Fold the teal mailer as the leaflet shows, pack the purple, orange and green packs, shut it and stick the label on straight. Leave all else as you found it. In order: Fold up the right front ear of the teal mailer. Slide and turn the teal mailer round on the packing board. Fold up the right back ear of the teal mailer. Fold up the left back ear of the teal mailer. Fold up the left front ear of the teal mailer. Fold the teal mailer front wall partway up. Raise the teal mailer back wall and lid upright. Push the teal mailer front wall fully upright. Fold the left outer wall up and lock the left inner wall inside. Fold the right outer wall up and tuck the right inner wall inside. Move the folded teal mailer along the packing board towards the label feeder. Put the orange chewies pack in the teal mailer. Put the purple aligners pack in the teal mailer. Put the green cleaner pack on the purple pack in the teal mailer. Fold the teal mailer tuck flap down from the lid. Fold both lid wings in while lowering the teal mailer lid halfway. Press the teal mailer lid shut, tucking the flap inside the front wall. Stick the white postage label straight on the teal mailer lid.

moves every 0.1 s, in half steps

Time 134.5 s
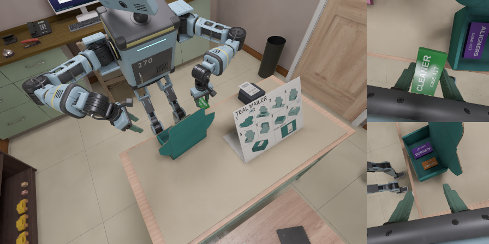C552 R436663370540589520545500411061e344618390 L508697428500600500410500455049e559637487

B495465527
B495466526
B495468525
B496471524
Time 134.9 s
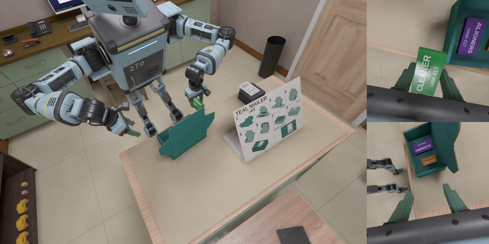C552 R433663365539589524552500415061e340618378 L501697429500600500414500449049e547637492

B496473522
B496475519
B497477517
B497480516
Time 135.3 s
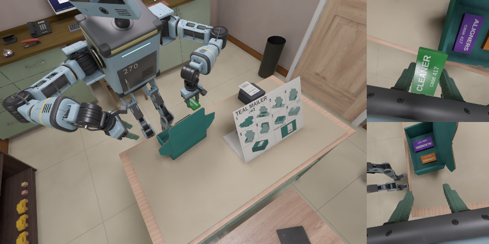C552 R432663361537589526557500418061e338618368 L495697429500600500417500444049e537637494

B497484514
B498487511
B499489508
B499492506
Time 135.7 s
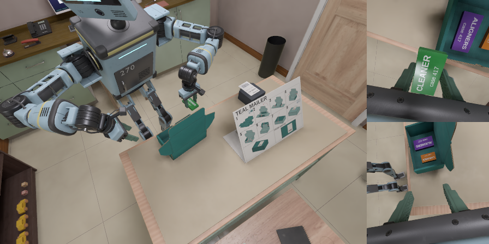C552 R432663359536589527560500420061e337618362 L493697429500600500419500441049e532637496

B499496503
hold
hold
hold
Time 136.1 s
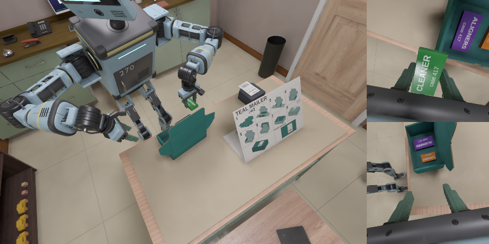C552 R432663359536589527560500420061e337618361 L493697429500600500419500441049e531637496

hold
hold
hold
hold
L488506462
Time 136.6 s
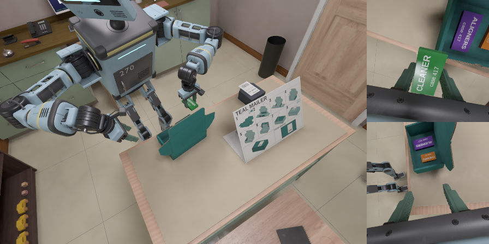C552 R431663359536589527560500420061e337618361 L493697429500600500419500441049e531637496

L474514422
L467518405
L469516407
L470516409
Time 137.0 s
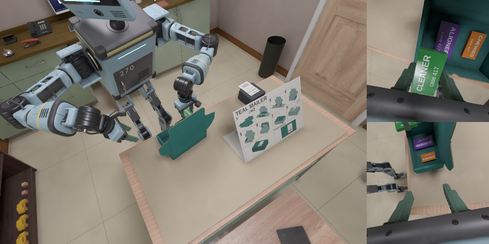C552 R431663359536589527560500420061e337618361 L487700410500600501419501441049e522640479

L471514414e442504428
L482508447e464498458
L495502481
hold
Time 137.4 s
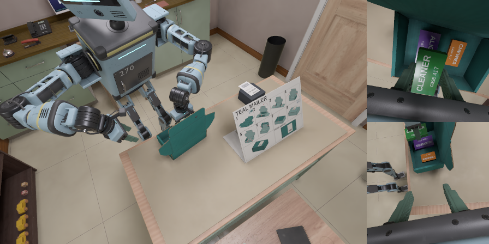C552 R431663359536589527560500420061e337618361 L483702398500600501419501441049e514641469

L501500502498500501500
L500500500
L501504498
L516530492
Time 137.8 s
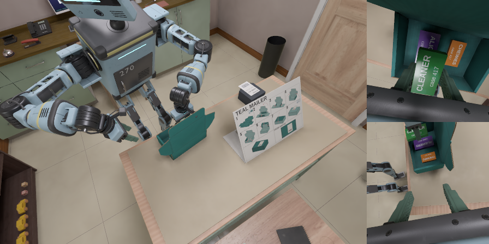C552 R431663359536589527560500420061e337618361 L483702398500600500419500441049e514641469

L528560487
L518578489
L505578497
L498564501
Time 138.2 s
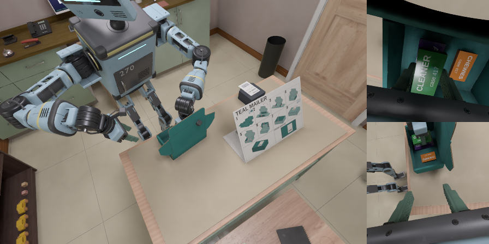C552 R432663359536589527560500420061e337618361 L487716396500600500419500441049e511649469

L500546500
L500524500e495506497
hold
hold
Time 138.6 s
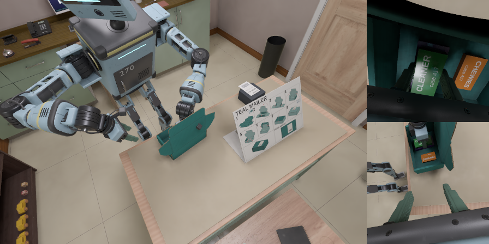C552 R431663359536589527560500420061e337618361 L487724396500600500420500441049e510651468

L500502500500500500512
hold
hold
hold
